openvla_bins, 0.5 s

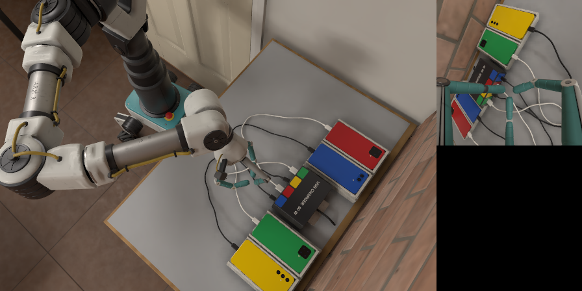R 101 107 891, 45 61 65, -62 -31 72, 17, tips 0 -15 168, 12 8 167, -13 8 167. Camera 955, -6 -36 -93

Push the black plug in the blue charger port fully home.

149 145 150 124 133 126 26 128 128 128 128 128 128 128 128 128
